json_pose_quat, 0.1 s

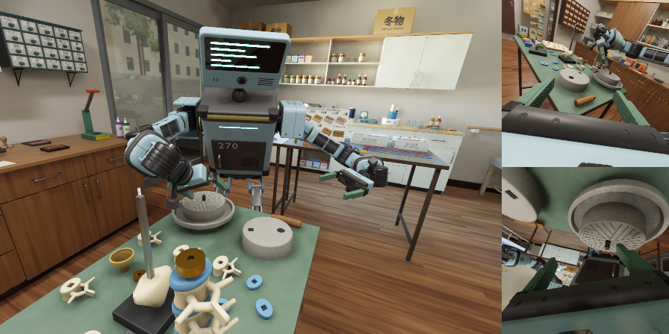R 535 -77 135, -63 39 -67, -16 -91 -37, 110. L 484 345 146, 41 -91 -6, -90 -41 12, 110. Base. Camera 1183 54 449, -94 1 -33, -1 100 4
{"right": {"position": [0.535, -0.077, 0.135], "rotation": [0.208, -0.915, 0.011, 0.346], "gripper": 0.110}, "left": {"position": [0.484, 0.345, 0.146], "rotation": [0.406, 0.635, -0.359, 0.551], "gripper": 0.110}, "base": [0.000, 0.000, 0.000]}

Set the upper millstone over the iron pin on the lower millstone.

{"right": {"position": [0.544, -0.070, 0.136], "rotation": [0.207, -0.927, -0.048, 0.310]}, "left": {"position": [0.505, 0.323, 0.139], "rotation": [0.418, 0.622, -0.419, 0.513]}}
